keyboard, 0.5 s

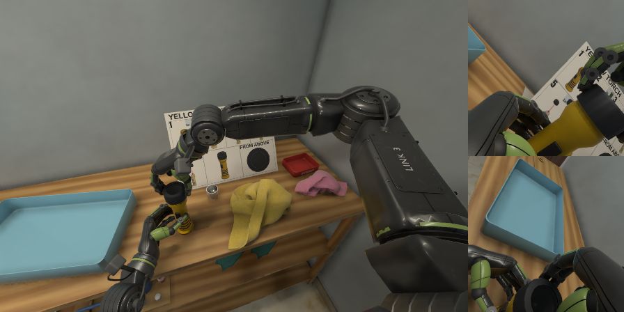R -158 373 328, 0 100 0, -99 0 16, 53, tips 15 12 125, 24 80 126, 6 79 126, -10 41 57, -22 41 52. L -158 461 322, 73 0 68, 68 0 -73, 34, tips 15 -25 124, 22 -74 125, 4 -74 125, -12 -74 122, -28 -71 109. Base. Head -22 38. Camera 554, 0 62 79, 100 0 0

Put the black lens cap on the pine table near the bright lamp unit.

R> d1 f1 e46 z15 thumb 0 -6 0 index 0 8 0 middle 0 9 -1 ring -1 -1 6 little 0 -2 5 L> x15
